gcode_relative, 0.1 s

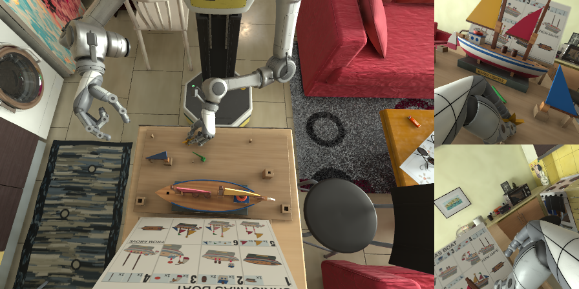R 705 -253 1243, 58 69 -44, 76 -64 0, 29, tips 14 20 134, 16 82 135, 7 47 80, -11 43 71. L 620 -104 916, 38 -69 -62, -88 -48 0, 0, tips 17 -39 134, 18 -55 135, 7 -47 77, -11 -43 68. Base. Camera 931 9 1767, -33 0 -94, -2 100 0

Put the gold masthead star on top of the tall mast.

T1 G91 G1 X0.0 Y0.0 Z0.0 A0.0 B0.0 C0.0 S28.4
T2 G91 G1 X0.0 Y0.0 Z0.0 A0.0 B0.0 C0.0 S0.3
T2 M100 (middle) 0.0 0.0 -1.3
T2 M100 (ring) 0.0 0.0 -1.0
